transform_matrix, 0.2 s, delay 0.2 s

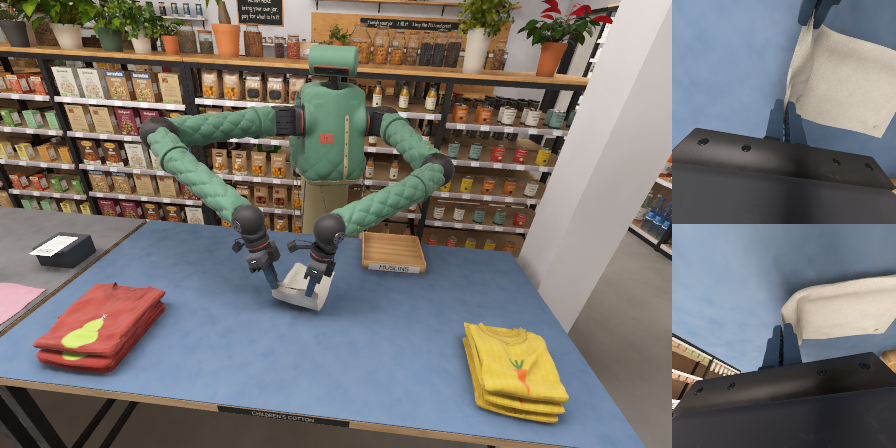R 848 -301 87, 23 30 -93, -93 36 -11, 2. L 892 -202 86, 2 -25 -97, -93 36 -11, 4. Base. Camera 1597 -281 711, -85 18 -49, 18 98 5
right matrix: -0.296 -0.928 0.228 0.848 -0.886 0.356 0.297 -0.301 -0.357 -0.114 -0.927 0.087; gripper: 0.002
left matrix: -0.374 -0.927 0.019 0.892 -0.900 0.358 -0.251 -0.202 0.225 -0.111 -0.968 0.086; gripper: 0.004
base: 0.000 0.000 0.000

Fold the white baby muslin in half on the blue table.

right matrix: -0.265 -0.913 0.310 0.814 -0.897 0.352 0.268 -0.288 -0.354 -0.207 -0.912 0.097; gripper: 0.000
left matrix: -0.395 -0.912 0.111 0.859 -0.892 0.352 -0.282 -0.187 0.218 -0.211 -0.953 0.097; gripper: 0.006
